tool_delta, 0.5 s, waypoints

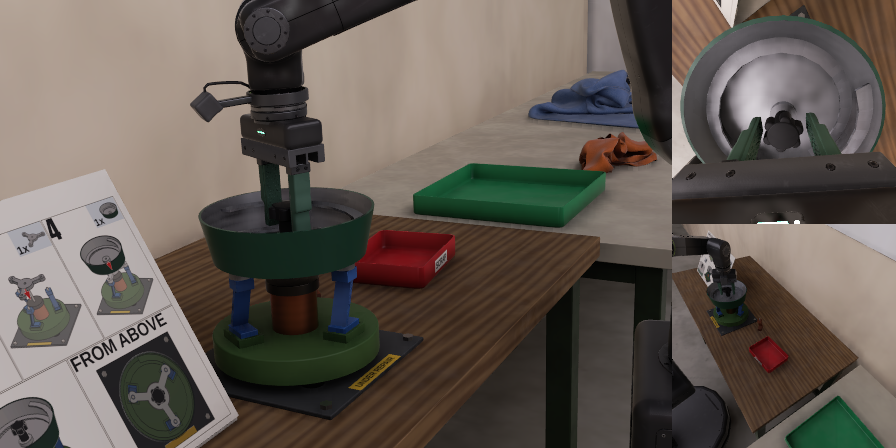R -73 286 1036, 0 100 0, -55 0 84, 52. Base. Camera 465, -2 27 96, 100 6 0

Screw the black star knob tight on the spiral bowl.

R500500499500500374500 B500500500
